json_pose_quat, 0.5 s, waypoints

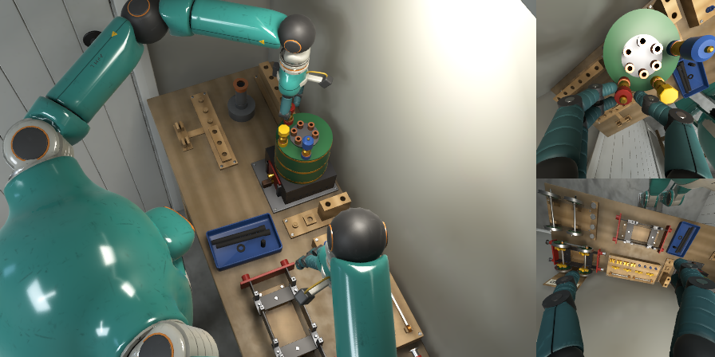R 294 -302 405, 1 -1 -100, 0 100 -1, 126, tips 0 -75 146, 12 74 147, -12 74 147. L 541 114 251, 0 1 -100, -81 -58 0, 23, tips 0 20 145, 12 -20 146, -12 -20 147. Base. Camera 30 -445 1277, 31 38 -87, 80 -61 2
{"right": {"position": [0.294, -0.302, 0.405], "rotation": [0.003, 0.000, 1.000, -0.003], "gripper": 0.126, "thumb": [0.000, -0.075, 0.146], "index": [0.012, 0.074, 0.147], "middle": [-0.012, 0.074, 0.147]}, "left": {"position": [0.541, 0.114, 0.251], "rotation": [0.003, -0.890, 0.456, 0.003], "gripper": 0.023, "thumb": [0.000, 0.020, 0.145], "index": [0.012, -0.020, 0.146], "middle": [-0.012, -0.020, 0.147]}, "base": [0.000, 0.000, 0.000]}

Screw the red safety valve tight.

{"right": {"position": [0.295, -0.302, 0.405]}, "left": {"position": [0.543, 0.114, 0.251], "rotation": [0.008, -0.992, -0.124, 0.002], "gripper": 0.024, "middle": [-0.012, -0.019, 0.147]}}
